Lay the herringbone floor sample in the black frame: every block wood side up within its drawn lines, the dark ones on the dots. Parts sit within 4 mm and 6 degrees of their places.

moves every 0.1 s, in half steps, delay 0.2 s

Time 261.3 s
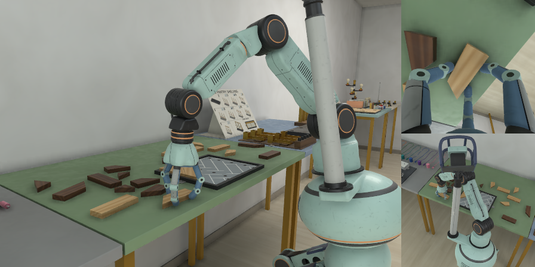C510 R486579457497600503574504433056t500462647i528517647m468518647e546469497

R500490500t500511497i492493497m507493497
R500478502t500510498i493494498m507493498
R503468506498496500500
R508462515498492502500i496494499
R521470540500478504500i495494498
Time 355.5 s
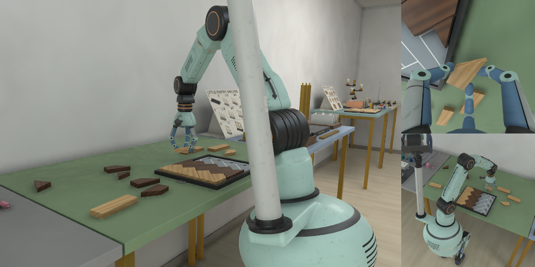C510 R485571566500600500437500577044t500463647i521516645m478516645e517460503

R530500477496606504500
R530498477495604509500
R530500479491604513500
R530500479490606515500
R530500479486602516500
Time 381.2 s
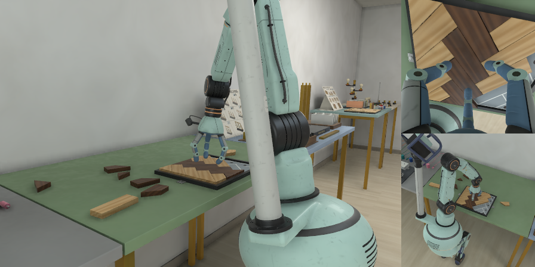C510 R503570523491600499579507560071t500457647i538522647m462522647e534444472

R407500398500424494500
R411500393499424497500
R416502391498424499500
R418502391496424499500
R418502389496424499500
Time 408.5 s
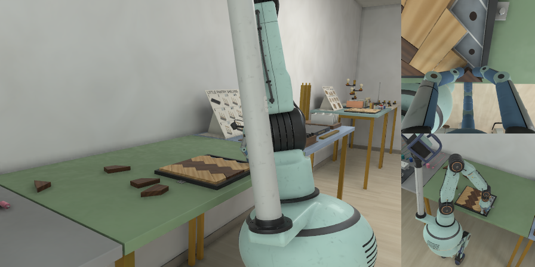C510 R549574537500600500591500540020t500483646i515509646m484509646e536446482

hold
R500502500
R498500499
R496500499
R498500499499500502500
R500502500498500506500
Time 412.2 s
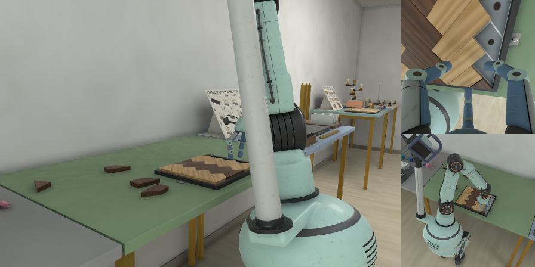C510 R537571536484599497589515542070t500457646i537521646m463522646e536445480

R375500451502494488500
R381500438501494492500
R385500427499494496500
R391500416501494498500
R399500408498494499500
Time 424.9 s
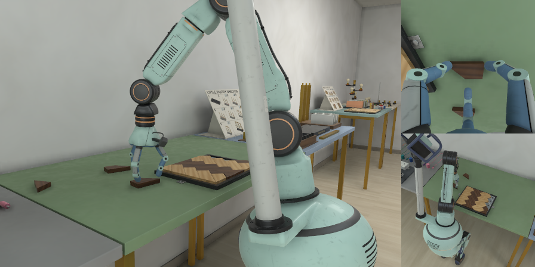C510 R457574488498600502403498475070t500457647i538522646m463521646e517449474

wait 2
R501506498
R503510497502498501500
R503516497
R503518497
R503518499
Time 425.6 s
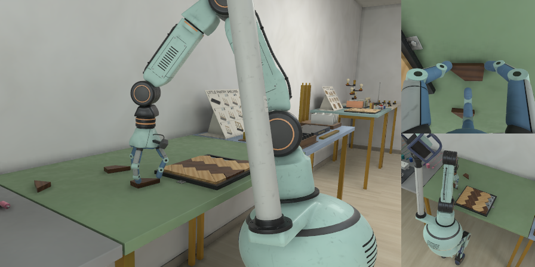C510 R457575487497600503403498474070t500457647i538522646m463521646e517449474

R501516498m501500500
R500512500t500504499i495497499m505497499
R500506500t500505500i496498500m504498500
Rt500505500m504498500
Rt500504501i497498501m504498501
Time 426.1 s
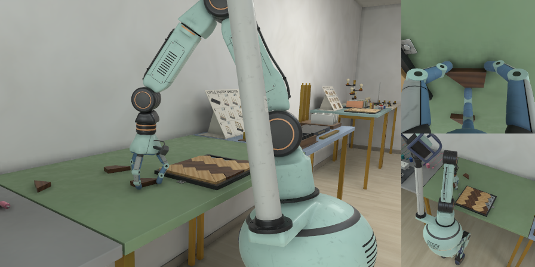C510 R458580487497600503403498474066t500459646i536521646m465520646e514450475

Rt500505500i497498501
Rt500505500i496498500m504498500
Rt500501500i496498500m500500499
Ri495498500
hold
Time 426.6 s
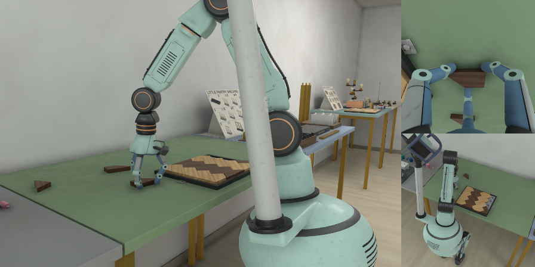C510 R458580487497600503403498474056t500465647i532518647m468519647e514450475

Ri495498500
Ri495497500m500500501
Rt500503499i497499499m502499500
Rt500506499i494497498m507496499
Rt500509497i491495496m512494497
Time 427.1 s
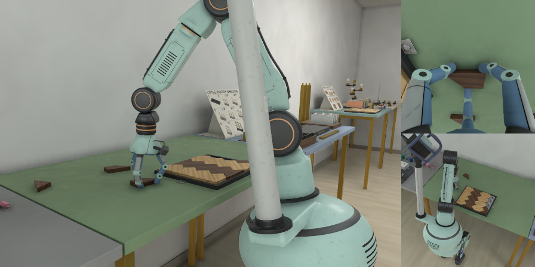C510 R458580487497600503403498474055t500465647i527515647m466519647e514450475

Rt500509497i490495496m512493496
R500498500t500508498i489495497m513493497
R500488500i491498498m514492496
R502476501i492500498m513492496
R506466506500502500500i492502498
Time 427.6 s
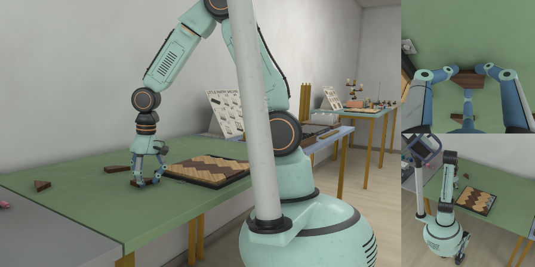C510 R458579487497600503403498474045t500472645i523510645m467519647e514450475

R515462513500504500500
R538472533498510499500
R562484556499516497500
R583494575499520497500
R594500585499524497500i492503498m513491496
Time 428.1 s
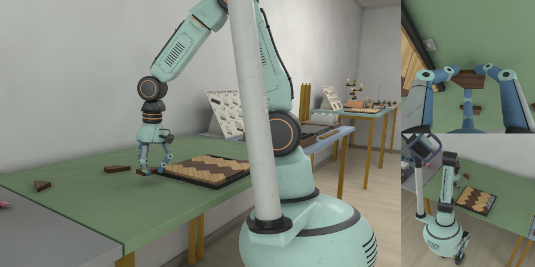C510 R464571492497600502402498480045t500472645i522510645m467519647e522447473

R601500590499526497500
R603500590499526497500
R605502591499524497500i493498498m514493497
R601502590501524496500
R603500590503526497500
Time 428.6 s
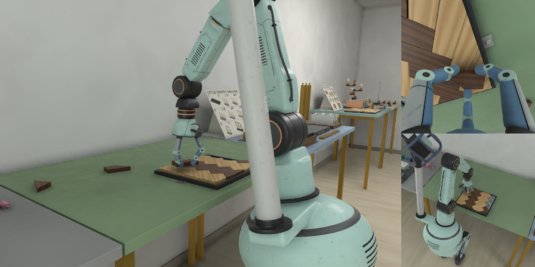C510 R489571515498600500400498502045t500473645i522511645m466519647e531444473

R603500590505526497500
R603502590505526497500
R600502587503524499500
R593504583504522499500
R579508568505520497500i492501497m513491496
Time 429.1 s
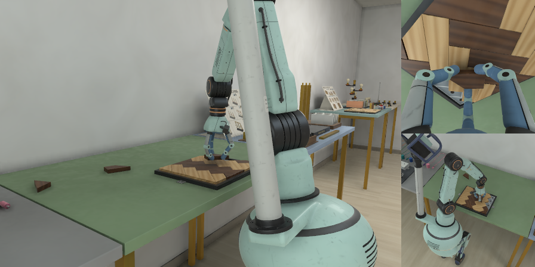C510 R517571538499600501403498525044t500473645i522509645m467519647e532445478

R553510544503514497500
R526508525
R510504509
Ri493502498
hold
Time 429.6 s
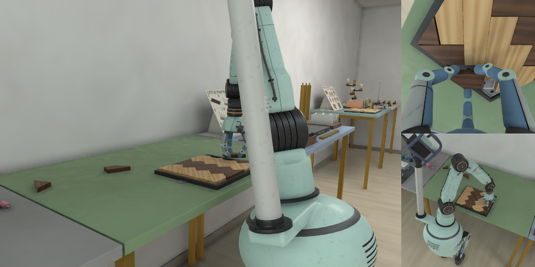C510 R531573551499600503407498537044t500473645i522509644m466518647e533448488

hold
R500500500500502500500
hold
hold
R498502499502500501500
R499506497
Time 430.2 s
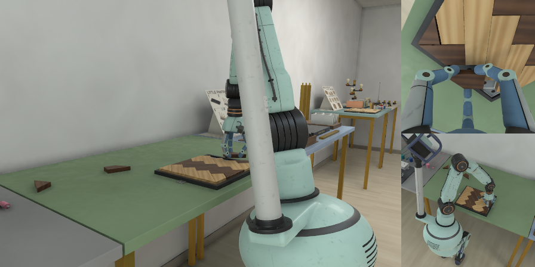C510 R532573551499600503407498537044t500473645i522509644m466518647e533448489

R499508496
R499510496
hold
hold
hold
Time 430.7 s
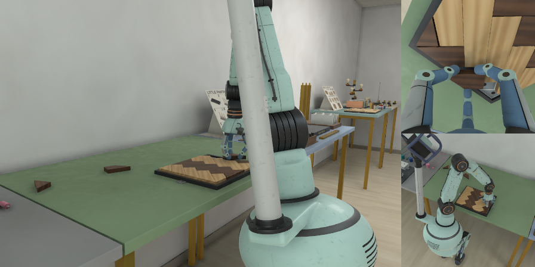C510 R531574551499600504407498537044t500473645i522509644m466518647e533448489

hold
Ri493503499
R499500497
hold
R499500497
R498500499498500499500
R500500500492500498500
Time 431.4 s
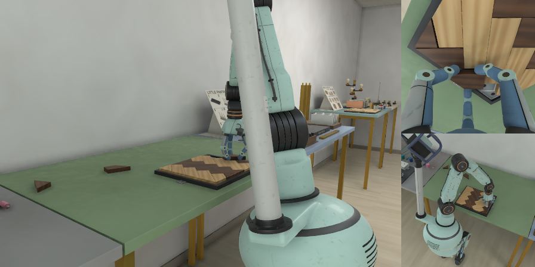C510 R531574550499600504407498537044t500473645i522510645m466519647e533448489

R499502502488500498500
R499504504484500499500
R501504504484500497500
R501502504486500498500
R499500502490500499500
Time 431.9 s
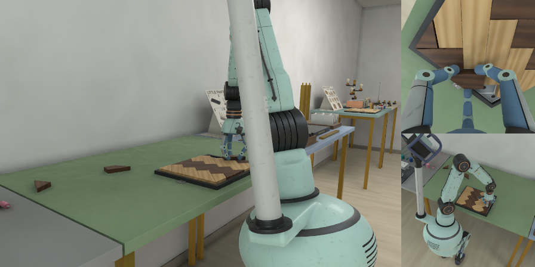C510 R531575550500600496407502537044t500473645i522510645m466519647e532450493

R500500500494500500500t500503499i495501499m511494497
Rt500501500i498500500m504498500
Rt500499500i501501500m499500500
Rt500497500i503502500m497501500
Rt500494500i505503500m496502500
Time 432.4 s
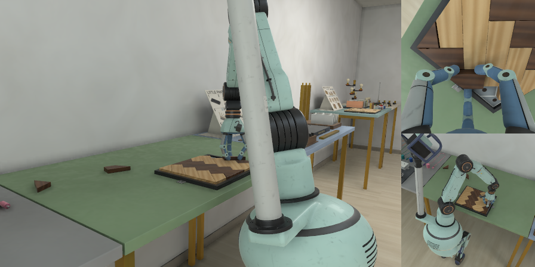C510 R531575551501599488407506537045t500473645i522510645m466519647e532452497

Rt500486501i515510501m492505500
Rt500488501i512509501m495504499
Rm500501499
hold
Ri502502501m505498500
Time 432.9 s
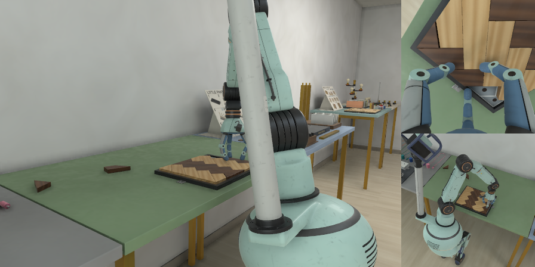C510 R531575551501599488407506537067t500461646i533517646m459523647e532452497

hold
hold
R501500498
R499500496
hold
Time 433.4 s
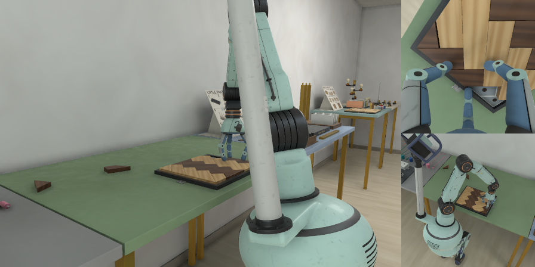C510 R531575551501599488407506537069t500458646i537521647m463522647e532452497

hold
hold
R501492503t500499500m499500500
R499484504
R491480501
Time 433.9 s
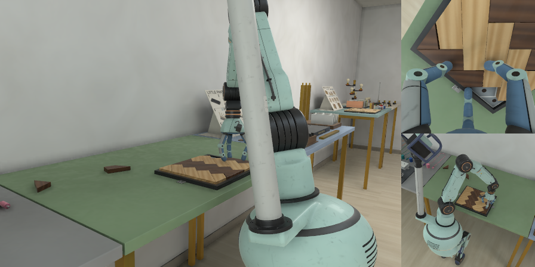C510 R531575550501599488407506537069t500458646i537521647m463521647e532452496

R480480496502498501500
R452486486504494501500
R421494479506490500500
R395500472510486501500
R382500468510484503500
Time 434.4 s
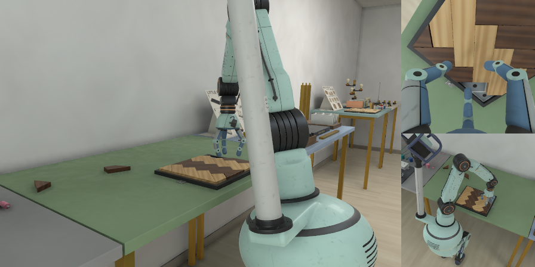C510 R523570549502599490406505534070t500457646i537521647m463521647e531450492

R374500466509484505500
R374500466507484504500
R374500466505484504500
R374500466503484503500
R376500468501484503500
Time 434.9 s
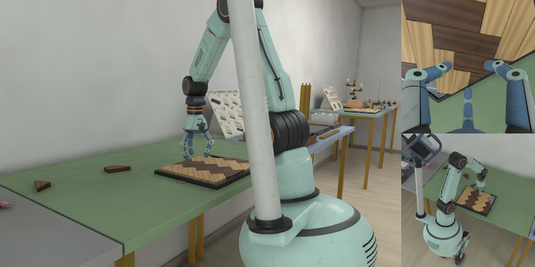C510 R491571540501600499402502520070t500457646i537521647m463521647e525449487

R374502468501484503500
R376502468501484503500
R376502466501484503500
R376502466501484504500
R378504467501484504500
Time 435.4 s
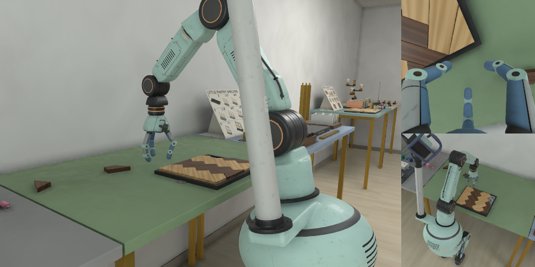C510 R457571531501600501400501505070t500457646i537521647m463521647e512455488

R392512471501486503500
R413518478501488503500
R440518485501492503500
R471514493501496503500
R490506499
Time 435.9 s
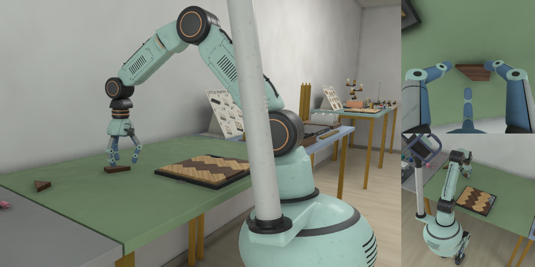C510 R429573524499600502400500492070t500457646i537521647m463521647e496465489

hold
hold
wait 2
R501504498
R499510497
R499514496499500502500
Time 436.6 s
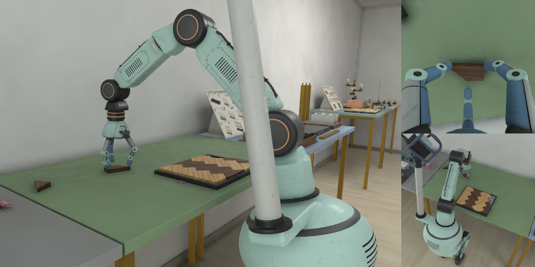C510 R426575523498600503400499491070t500457646i537521647m463521647e494467489

R499516497
R501516498
R500514500i499500500m501500500
R500508500t500504500i494497499m505497499
R500504500i495498500m504498500
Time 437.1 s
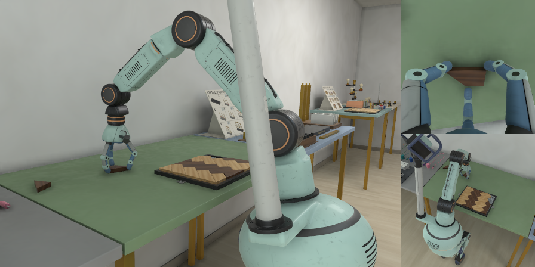C510 R426579523498600502400498491070t500457646i537521647m463521647e493468490

Rt500505500i495497500m504498500
Rt500505500i496498500m504498500
Rt500505500i496497500m504498500
Rt500505500i496497500m501500500
Rt500505500i500501500m499500500
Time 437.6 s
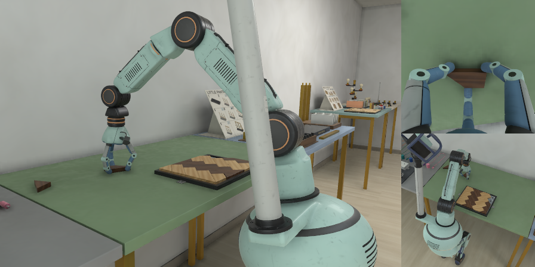C510 R426579523498600502400498491058t500463646i531518647m467519646e492468490

Rt500501499i497499499m503498499
Rt500503499i493497498m509494498
Rt500506498i489494496m514492496
Rt500507498
R500498500t500508498i490497497m514492496
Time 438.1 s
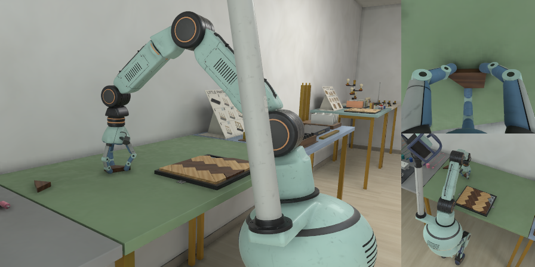C510 R426579523498600502400498491053t500467646i528515646m468518646e492468490

R500488500i492501499
R500476500i492502499m512492497
R508466502i492503499
R520462509500504500500
R552472521498508499500t500504499i492502498m513491496
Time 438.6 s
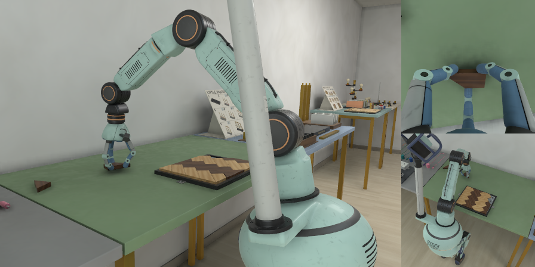C510 R426577523498600502400498491048t500470645i526512645m468519646e493467489

R583486535499512497500
R607494545499514497500
R619498549497516497500t500505498i493497497m514492496
R624500551497518497500
R624502551499518497500
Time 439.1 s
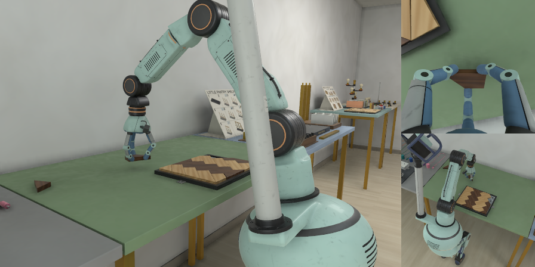C510 R447571531498600501400498501048t500470645i525513645m467519647e504460489

R626500551501518498500
R628500552501520498500t500504499i492500499m513492496
R625500549501518498500
R628500552503518499500
R628500552503518499500
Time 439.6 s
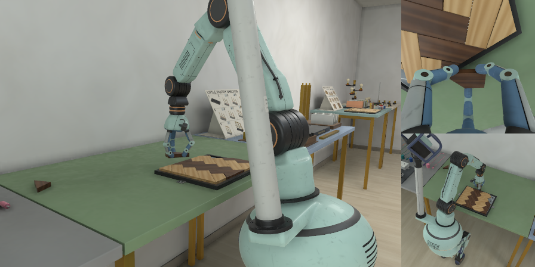C510 R477571543499600500401499517046t500471645i524510644m468519647e518453490

R624502551503518499500i492502498
R612506545503516499500
R595508539503514497500
R563508527503508497500
R533506515503504499500
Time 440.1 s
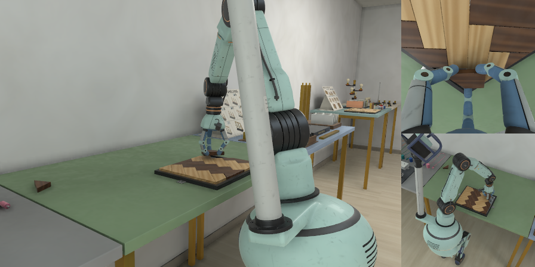C510 R513572557498600502406498534046t500471645i524511645m467519647e528451493

R513504506
hold
R500500500
hold
hold
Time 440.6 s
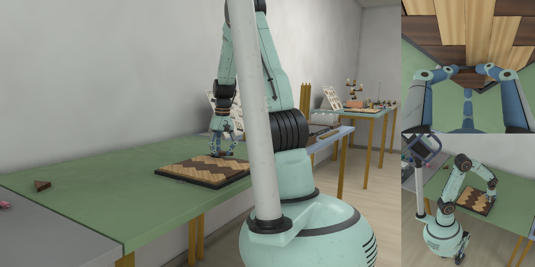C510 R520573560499600503407498537046t500471645i524511645m467519647e529451495

R498502499500502500500i492503498m513491496
R498504499501504498500
R498506499503504499500
R498506499
R500504500500502500500i494498498m514493496
R500504500
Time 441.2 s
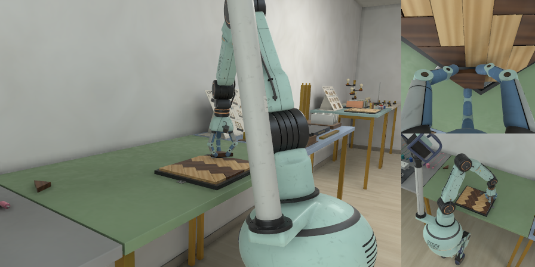C510 R520574560500600505408498539046t500471645i523512645m466518647e529452495

hold
hold
R501500498
R499500497i492501498
R497500497
R497500497
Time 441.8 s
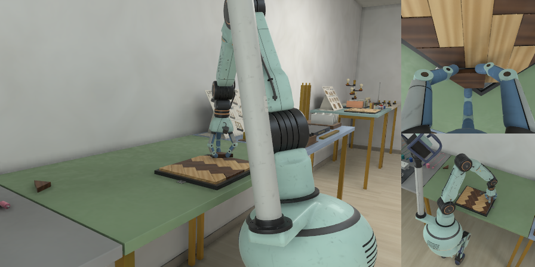C510 R520575560500600504408498540046t500471645i524510645m467519647e529452496

R499500497496500501500
R500500500492500499500i492501498m513491497
R501502504488500498500
R501502504486500498500
R499502504486500498500
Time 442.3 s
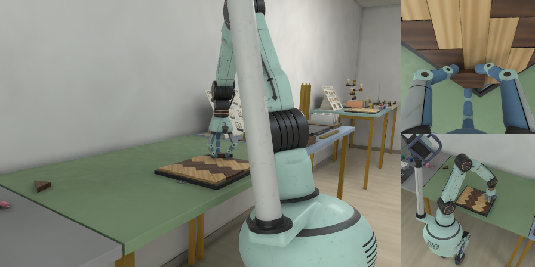C510 R519575559500600501408499540046t500471645i524510645m467519647e529452496

R499502502488500498500
R499502502492500499500
R500502500494500500500t500503499i495501498m510494497
Rt500501500i498500500m504498500
Rt500499500i501501500m499501500
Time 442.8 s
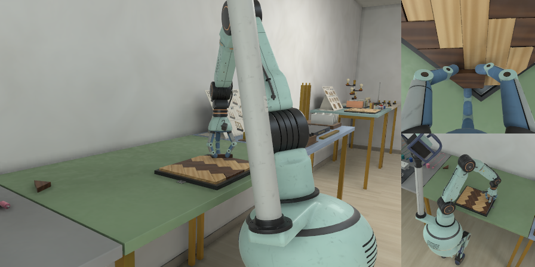C510 R519575560502599490408505539046t500471645i523511645m467518647e528455502

Rt500497500i503502500m497501500
Rt500495500i504503500m496502499
Rt500489501i512509501m494504499
Rt500491501i510508501m497503499
Ri508506501m501500500
